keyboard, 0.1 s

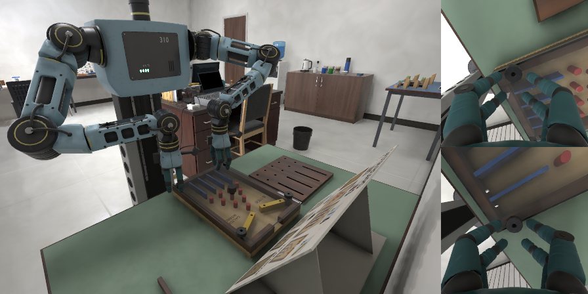R -163 412 612, 0 100 -1, 27 -1 -96, 37, tips 18 -27 131, 19 27 131, -19 20 130, -19 -20 129. L -8 413 755, 0 100 1, 33 0 -94, 38, tips 19 27 131, 19 -27 131, -19 -21 130, -19 20 130. Base. Camera 1256, -1 41 91, 100 2 0

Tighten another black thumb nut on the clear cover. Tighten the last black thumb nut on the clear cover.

R> d3 s3 q12 L> d4 s3 q12
